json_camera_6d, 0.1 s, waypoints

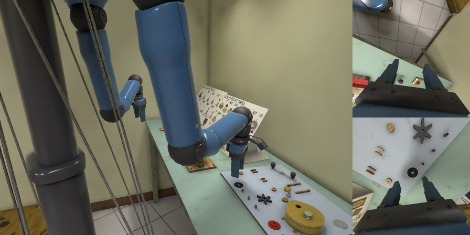R 245 209 835, 3 95 30, -52 27 -81, 58. L -217 0 1254, 5 90 43, -60 -32 74, 64. Base. Camera 527, -3 -96 -30
{"right": {"position": [0.245, 0.209, 0.835], "rotation": [0.854, 0.135, -0.503, -0.520, 0.270, -0.811], "gripper": 0.058}, "left": {"position": [-0.217, 0.000, 1.254], "rotation": [-0.802, 0.292, -0.521, -0.595, -0.318, 0.738], "gripper": 0.064}, "base": [0.000, 0.000, 0.000]}

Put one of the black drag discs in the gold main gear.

{"right": {"position": [0.249, 0.219, 0.831], "rotation": [0.857, 0.128, -0.498, -0.514, 0.272, -0.814], "gripper": 0.058}, "left": {"position": [-0.217, 0.000, 1.254], "rotation": [-0.802, 0.290, -0.522, -0.595, -0.318, 0.738], "gripper": 0.064}, "base": [0.000, 0.000, 0.000]}
